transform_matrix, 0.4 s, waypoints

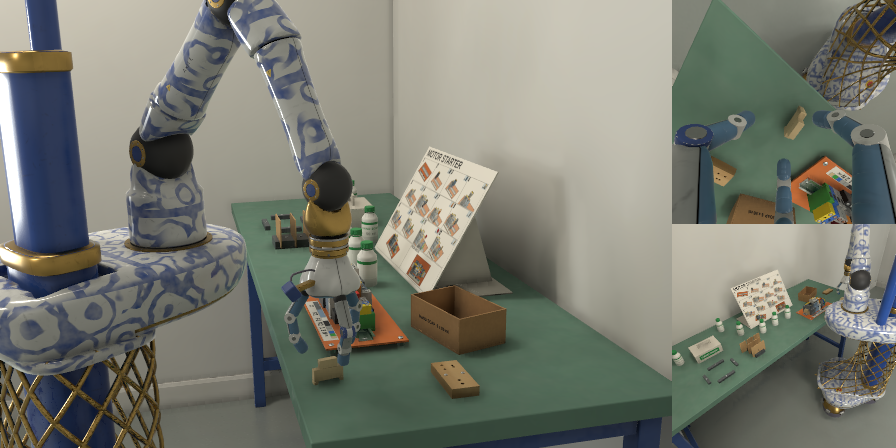R 82 -391 70, 1 1 -100, 41 91 1, 74, tips 0 -45 146, 39 22 147, -39 22 146. Base. Camera -665 -1111 516, 71 67 -24, 68 -73 -2
matrix: -0.911 0.413 0.009 0.082 0.413 0.911 0.010 -0.391 -0.004 0.013 -1.000 0.070; gripper: 0.074; thumb: 0.000 -0.045 0.146; index: 0.039 0.022 0.147; middle: -0.039 0.022 0.146
base: 0.000 0.000 0.000

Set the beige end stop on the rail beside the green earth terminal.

matrix: -0.911 0.413 -0.004 0.081 0.413 0.911 -0.002 -0.392 0.002 -0.003 -1.000 0.026; thumb: 0.000 -0.044 0.146; index: 0.038 0.022 0.146; middle: -0.038 0.022 0.146
